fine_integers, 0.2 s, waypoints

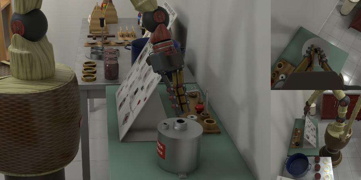R 556 -265 991, 29 -34 -89, -75 -66 0, 10. Camera 462 -1364 1510, -4 92 -39, 100 4 1
55614,-26534,99112,26250,-11916,6198,997

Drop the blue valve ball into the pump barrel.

55520,-26411,98000,26260,-11948,6185,2413
